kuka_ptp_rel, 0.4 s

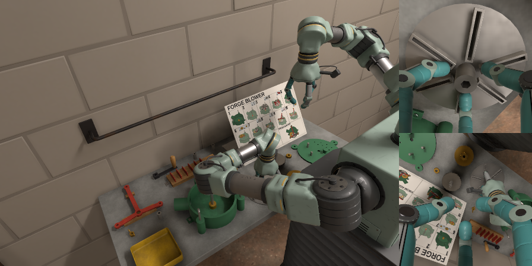R joints 116 23 -75 106 -109 134 131, 376 -67 389, 0 0 -100, 0 100 0, 31, tips 0 -24 147, 20 12 147, -20 12 147. L joints 73 25 -90 116 -143 110 -72, 395 66 30, 0 0 -100, -61 -79 0, 46, tips 0 31 146, 27 -15 146, -26 -15 146. Torso joints 273. Base. Camera -131 637 876, 71 -39 -59, -54 -84 -10

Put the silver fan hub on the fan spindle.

R: GRIP(32.1)
L: PTP_REL {A1 -0.14, A2 0.05, A3 0.01, A4 0.04, A5 -0.14, A6 0.01, A7 -0.01}
L: GRIP(37.6)
L: SET_thumb({thumb_x 0.0, thumb_y -4.5, thumb_z 0.6})
L: SET_index({index_x -4.2, index_y 1.9, index_z -0.1})
L: SET_middle({middle_x 2.5, middle_y 1.7, middle_z 0.1})
